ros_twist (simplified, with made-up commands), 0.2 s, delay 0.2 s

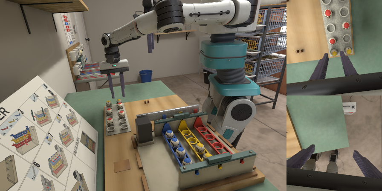R 430 -95 247, 0 0 -100, 0 -100 0, 128. L 572 247 82, 0 0 -100, 94 35 0, 39. Base. Camera 323 987 396, 15 -91 -39, -99 -13 -7

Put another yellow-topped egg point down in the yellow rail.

right_twist: {linear: {x: 0.000, y: 0.000, z: 0.000}, angular: {x: 0.00, y: 0.00, z: 0.00}}
right_gripper: {position: 0.128}
left_twist: {linear: {x: -0.003, y: -0.003, z: -0.039}, angular: {x: 0.00, y: 0.00, z: 0.00}}
left_gripper: {position: 0.039}
cmd_vel: {linear: {x: 0.000, y: 0.000}, angular: {z: 0.00}}
